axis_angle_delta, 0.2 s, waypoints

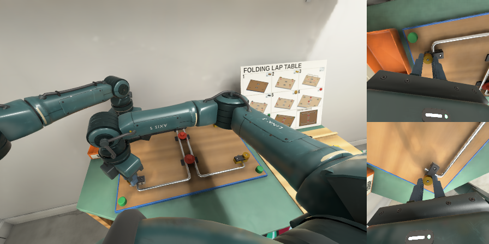R 362 60 51, -1 0 -100, -79 -61 1, 24. L 562 39 50, 0 -1 -100, -47 -88 1, 22. Base. Head -19 41. Camera 108 -27 468, 71 -24 -66, -32 -95 0

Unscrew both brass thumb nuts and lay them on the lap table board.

right position: 0.0 0.0 -0.1; rotation: 0.33 -0.77 0.54 0.1; gripper: 0.0
left position: 0.0 0.0 -0.1; rotation: 0.61 0.66 0.43 0.1; gripper: 0.0
base: 0.0 0.0 0.0
